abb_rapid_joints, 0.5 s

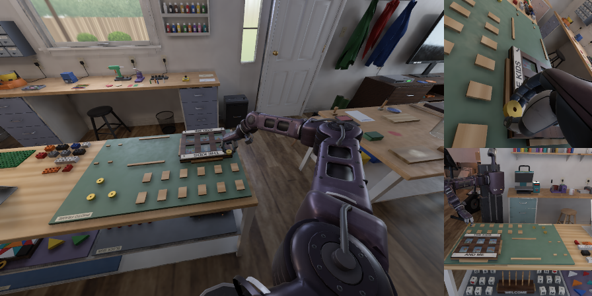R joints 87 78 -100 82 115 -46 -39, 493 -406 100, 0 1 -100, 85 53 0, 20, tips 13 22 104, 20 56 105, 5 55 105, -9 36 47, -18 35 43. Torso joints 635. Base. Camera 116 -57 564, 59 -48 -65, -63 -77 0
MoveAbsJ [86.8,78.0,-99.7,82.4,114.5,-45.9,-39.5], vmax, fine, tool0;
g_MoveTo 20.4;
Set_thumb [12.6,22.4,104.4];
Set_index [19.6,55.6,105.1];
Set_middle [5.3,55.1,105.1];
Set_ring [-8.5,35.6,47.1];
Set_little [-18.2,35.0,43.0];
Set_torso [634.5];
Set_base [0.0,0.0,0.0];

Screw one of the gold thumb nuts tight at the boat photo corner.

MoveAbsJ [87.2,68.9,-102.9,64.4,120.8,-45.1,-42.6], vmax, fine, tool0;
g_MoveTo 5.4;
Set_thumb [13.9,34.2,101.3];
Set_index [18.8,49.4,103.5];
Set_middle [5.2,50.1,103.3];
Set_ring [-8.6,35.8,46.8];
Set_little [-17.9,35.0,43.0];
Set_torso [633.4];
Set_base [0.2,0.2,0.0];
